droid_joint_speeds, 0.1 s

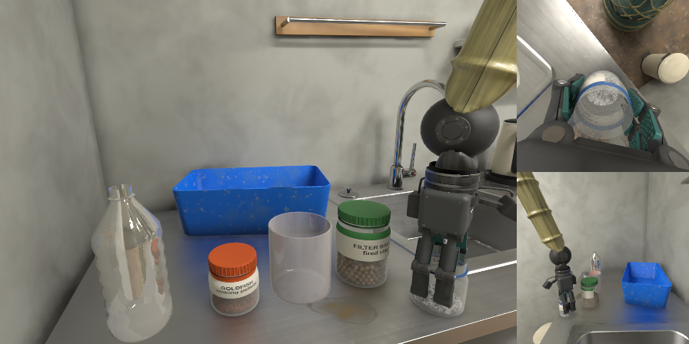R joints 143 -1 -3 125 11 -18 1, 596 -237 954, 0 0 -100, 22 97 0, 69. Torso joints 693. Camera 632 229 1230, 50 -83 -24, -86 -50 -4

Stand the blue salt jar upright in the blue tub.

[0.09, -0.02, 0.00, 0.02, 0.02, -0.07, 0.04, 0.42, 0.001]
